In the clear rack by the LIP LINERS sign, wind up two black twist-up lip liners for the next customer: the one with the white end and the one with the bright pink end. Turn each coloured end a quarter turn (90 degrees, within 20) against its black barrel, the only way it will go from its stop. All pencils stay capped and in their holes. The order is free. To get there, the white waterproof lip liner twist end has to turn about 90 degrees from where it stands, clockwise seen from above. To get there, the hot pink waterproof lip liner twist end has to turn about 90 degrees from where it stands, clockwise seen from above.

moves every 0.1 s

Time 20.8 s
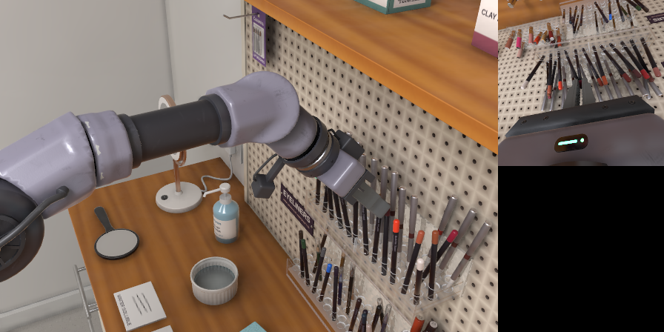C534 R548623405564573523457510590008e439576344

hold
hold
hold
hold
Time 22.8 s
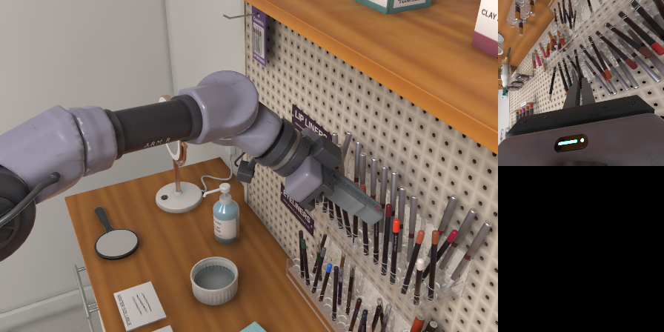C534 R546624401577563495512493599007e435578350

R503509501502520503500
R503508501502519502500
R502508500500512502500
hold
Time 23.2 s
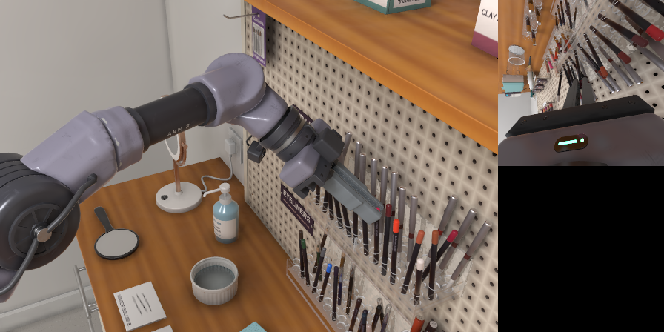C534 R546624401573565479535490593007e441587359

R502508500500502501500
hold
hold
R502504500
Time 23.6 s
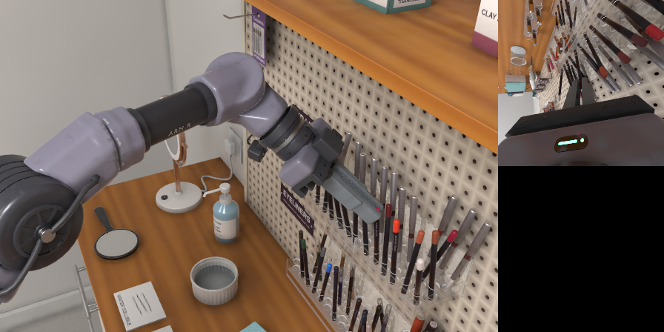C534 R546624401573564478537490592007e441588360

R501500499500500502509
R501499499
hold
hold
